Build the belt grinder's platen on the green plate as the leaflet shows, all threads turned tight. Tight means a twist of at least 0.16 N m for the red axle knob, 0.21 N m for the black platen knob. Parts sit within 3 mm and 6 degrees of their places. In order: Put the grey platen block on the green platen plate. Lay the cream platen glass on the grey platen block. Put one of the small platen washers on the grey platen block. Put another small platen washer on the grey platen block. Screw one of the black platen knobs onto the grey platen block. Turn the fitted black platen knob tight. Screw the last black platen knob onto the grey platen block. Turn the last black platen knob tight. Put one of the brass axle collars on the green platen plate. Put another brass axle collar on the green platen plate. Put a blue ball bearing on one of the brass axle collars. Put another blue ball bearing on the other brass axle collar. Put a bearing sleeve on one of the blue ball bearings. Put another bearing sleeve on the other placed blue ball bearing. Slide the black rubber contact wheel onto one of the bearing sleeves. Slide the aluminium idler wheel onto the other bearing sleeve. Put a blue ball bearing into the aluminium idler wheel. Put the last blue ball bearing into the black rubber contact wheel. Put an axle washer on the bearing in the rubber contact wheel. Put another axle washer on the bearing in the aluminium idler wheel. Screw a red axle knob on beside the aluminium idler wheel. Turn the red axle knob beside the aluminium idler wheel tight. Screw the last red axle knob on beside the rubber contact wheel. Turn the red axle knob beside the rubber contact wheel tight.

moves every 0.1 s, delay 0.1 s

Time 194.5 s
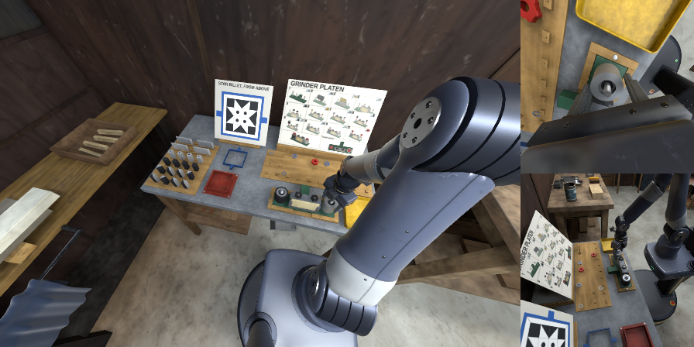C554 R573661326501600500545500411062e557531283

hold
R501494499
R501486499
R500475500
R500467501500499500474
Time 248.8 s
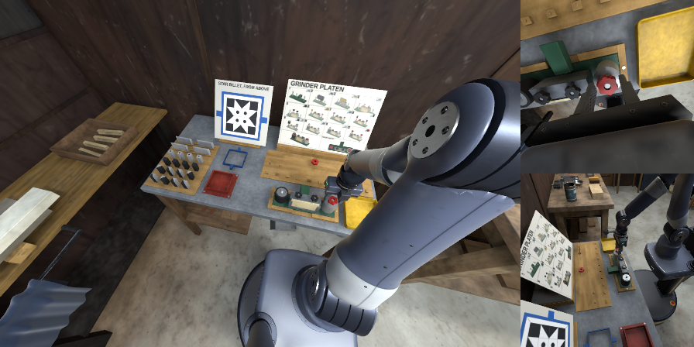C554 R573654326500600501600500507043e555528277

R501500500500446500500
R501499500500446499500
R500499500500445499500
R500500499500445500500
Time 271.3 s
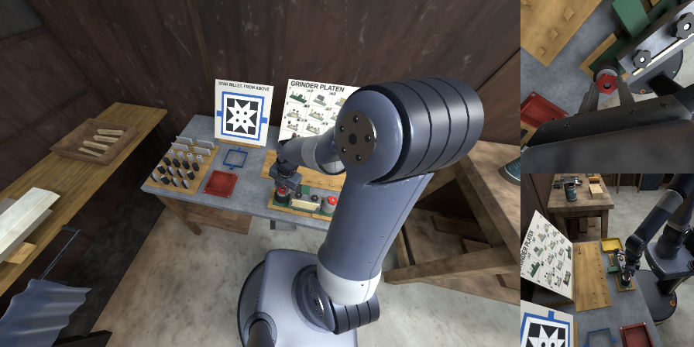C554 R524653338500600500574500432033e537531284

R502501500500551499500
R502501500500552499500
R502501500500551500500
R502501500500551500500
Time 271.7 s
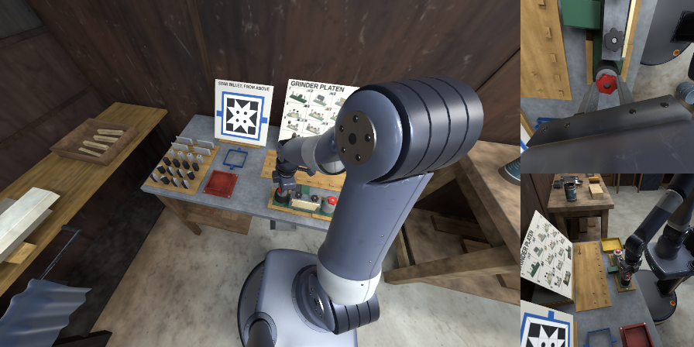C554 R524653338500600500496500400033e537531284

R502501499500551499500
R502501499500551499500
R502501499500549500500
R502501499500541500500
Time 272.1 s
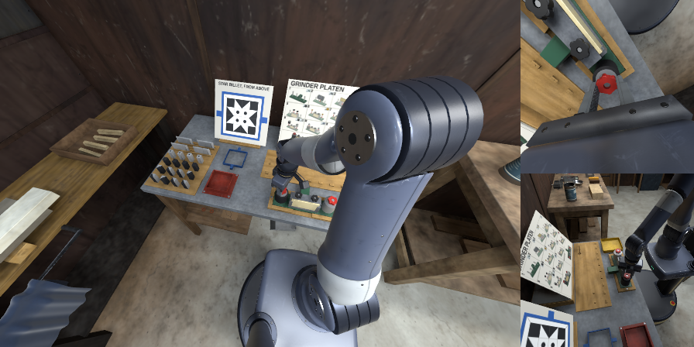C554 R524653338500600501428500431033e537531284

R502501499500528500500
R502501499500516500500
hold
hold
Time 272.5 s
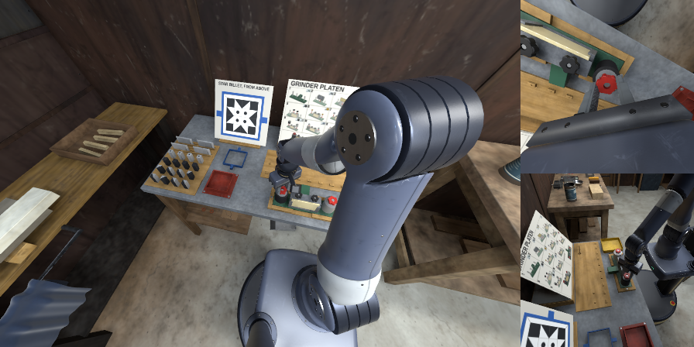C554 R524653338500600501412500452033e537531284

R501499500
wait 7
R501499499500500500510
hold
hold
hold
hold
hold
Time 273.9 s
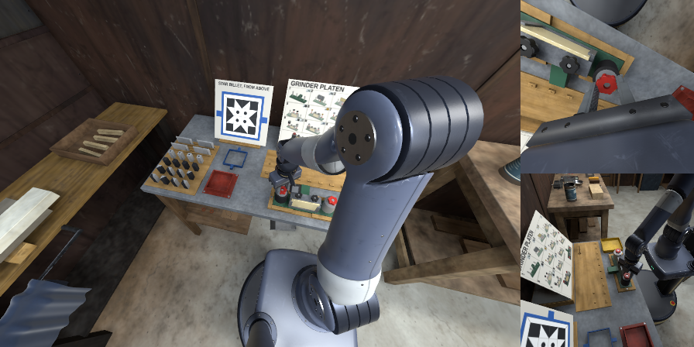C554 R524653338500600501412500452038e537531284

R500500500
R501500500500486500500
R501501499500463500500
R501501498500449500500
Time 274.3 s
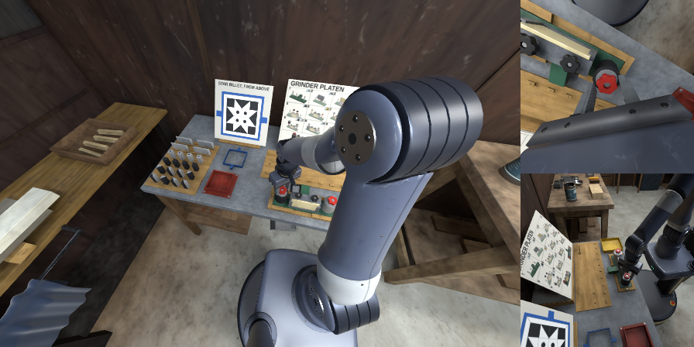C554 R524653338500600501416500445043e537531284

R501500499500445500500
R501499499500445500500
R501499500500445500500
R500500500500446500500
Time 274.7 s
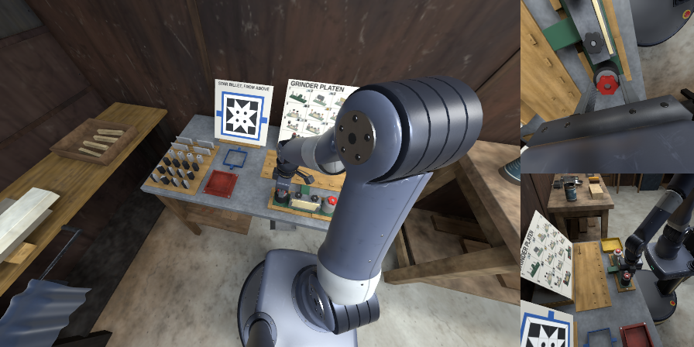C554 R524654338500600500482501402043e537531284

R500500500500444500500
R501500499500445500500
R501499499500446500500
R501499499500446500500
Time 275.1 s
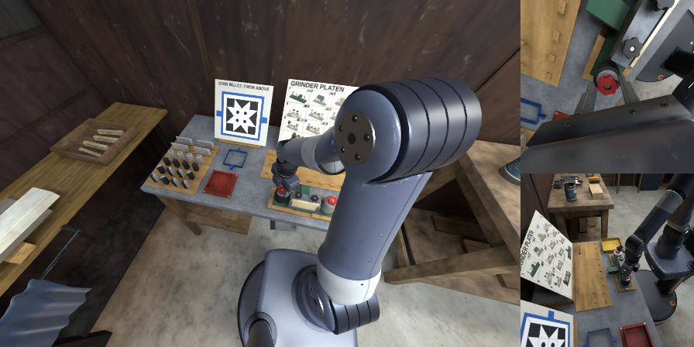C554 R524654338500600501561500421043e537531284

R500500500500445500500
R500500500500445500500
R501499500500446500500
R501499499500445500500
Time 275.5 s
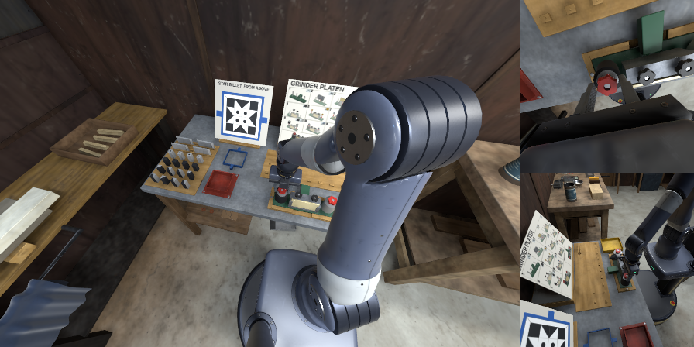C554 R524654338500600501600500492043e537531284

R501500499500445500500
R500500499500446500500
R500500500500446500500
R501499500500445500500
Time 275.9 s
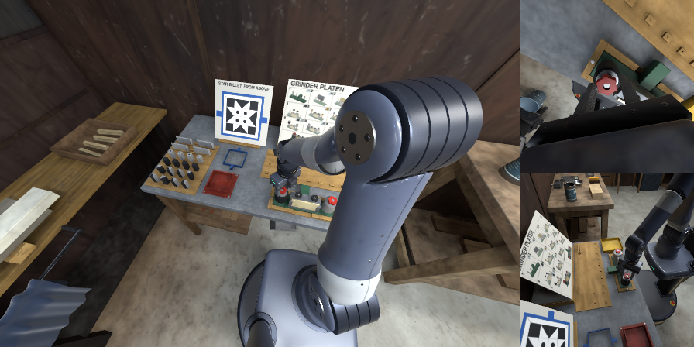C554 R524654338500600501573500569043e537531284

R501499500500445500500
R501499499500446500500
R500500499500445500500
R500500499500445500500
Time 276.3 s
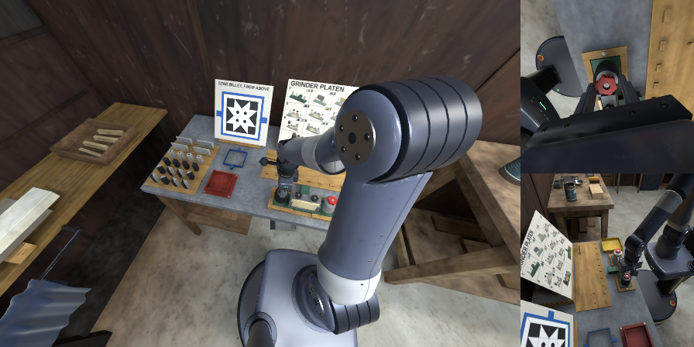C554 R524654338500600500498500600043e537531284

R501500500500445500500
R501499500500452500500
R500499499500464500500
R500500499500479500500
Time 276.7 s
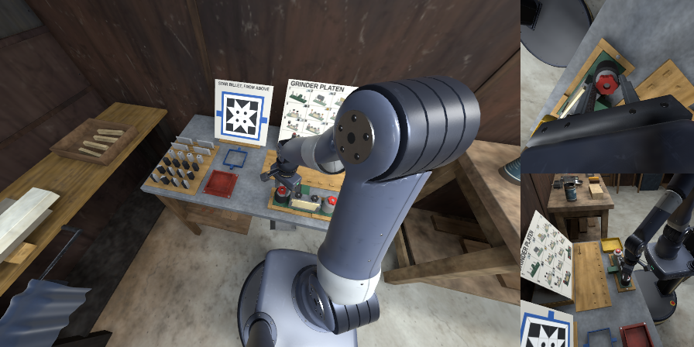C554 R524654338500600500423500563043e537531284

R501500499500491500500
hold
R501499500501500500484
hold
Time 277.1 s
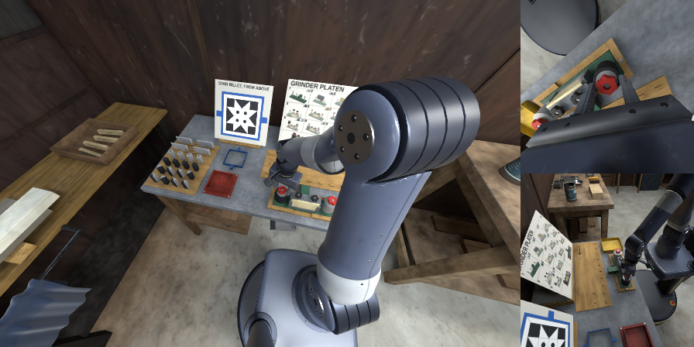C554 R524654338501600500415500552043e537531284

hold
R500500499
hold
R500500499500514500493
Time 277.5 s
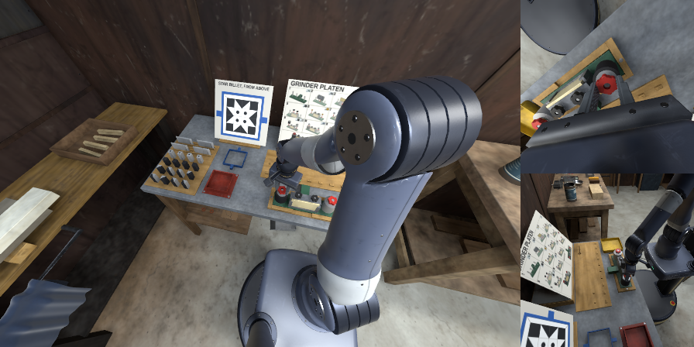C554 R524654338501600501415500552033e537531284

R500500499500535500504
R500500499500547501500
R500500499500552501500
R500500500500552500500
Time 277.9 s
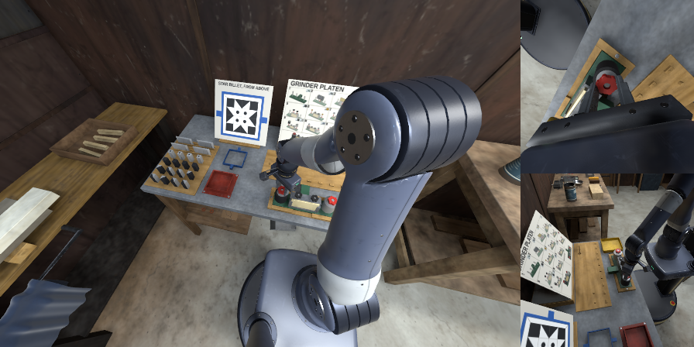C554 R524654338501600500453500588033e537531284

R500500500500551500500
R500500500500550500500
R500500500500551500500
R500500500501551500500
